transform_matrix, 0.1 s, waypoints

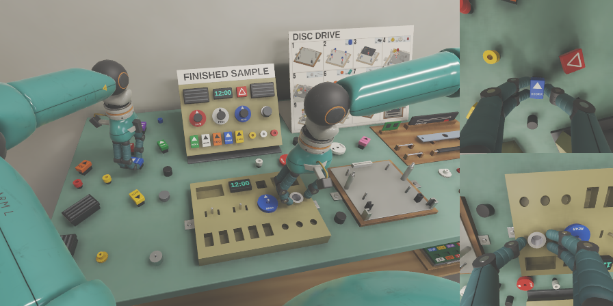R 414 -79 852, 0 1 -100, 1 100 1, 31, tips 0 -25 145, 12 23 146, -12 24 147. L 623 292 828, 0 0 -100, 92 -40 0, 18, tips 0 19 146, 12 -16 147, -12 -16 147. Base. Camera 69 153 1319, 73 -16 -67, -20 -98 1
right matrix: -1.000 0.005 0.005 0.414 0.005 1.000 0.014 -0.079 -0.005 0.014 -1.000 0.852; gripper: 0.031; thumb: 0.000 -0.025 0.145; index: 0.012 0.023 0.146; middle: -0.012 0.024 0.147
left matrix: 0.396 0.918 0.003 0.623 0.918 -0.396 0.001 0.292 0.002 0.002 -1.000 0.828; gripper: 0.018; thumb: 0.000 0.019 0.146; index: 0.012 -0.016 0.147; middle: -0.012 -0.016 0.147
base: 0.000 0.000 0.000

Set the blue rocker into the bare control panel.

right matrix: -1.000 0.006 -0.004 0.413 0.006 1.000 0.009 -0.085 0.004 0.008 -1.000 0.860; gripper: 0.032; thumb: 0.000 -0.024 0.145
left gripper: 0.003; thumb: 0.000 0.008 0.142; index: 0.012 -0.008 0.144; middle: -0.012 -0.008 0.144
